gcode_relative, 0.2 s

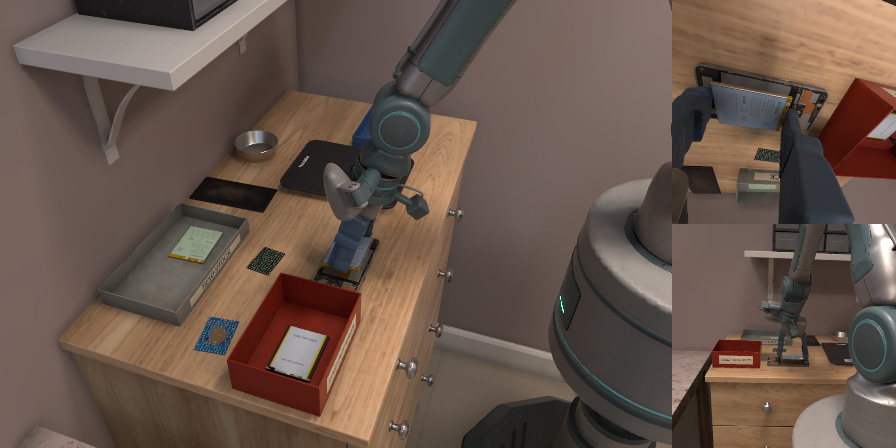R 509 175 887, 27 12 -96, 4 99 14, 75. Camera 303 772 1479, 26 -73 -64, -94 -34 0

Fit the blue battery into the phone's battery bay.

G91 G1 X-0.1 Y0.2 Z-3.5 A0.0 B0.0 C0.0 S70.0
